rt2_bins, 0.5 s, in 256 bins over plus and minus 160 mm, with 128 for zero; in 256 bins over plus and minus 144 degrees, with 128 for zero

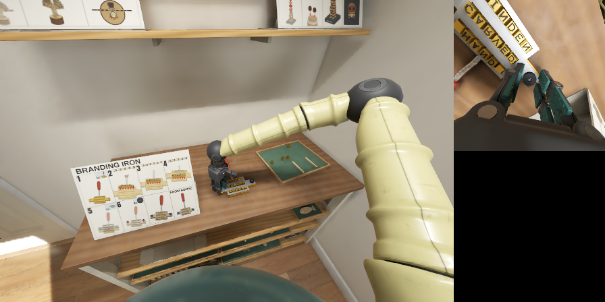R 595 77 46, 0 0 -100, -84 55 0, 31. Base. Camera 135 6 664, 77 6 -64, 7 -100 0

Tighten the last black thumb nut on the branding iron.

0 128 128 128 128 128 133 228 128 128 128
